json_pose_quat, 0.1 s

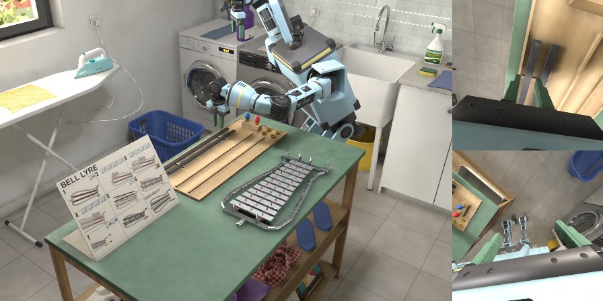R 361 -238 385, 0 0 -100, 0 -100 0, 110. L 608 189 68, 1 0 -100, -58 82 0, 30. Base. Camera 1207 2139 1145, -27 -81 -51, -95 31 0
{"right": {"position": [0.361, -0.238, 0.385], "rotation": [0.000, 1.000, 0.000, -0.001], "gripper": 0.110}, "left": {"position": [0.608, 0.189, 0.068], "rotation": [0.002, -0.304, 0.953, -0.002], "gripper": 0.030}, "base": [0.000, 0.000, 0.000]}

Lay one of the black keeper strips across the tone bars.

{"left": {"position": [0.611, 0.192, 0.067]}}
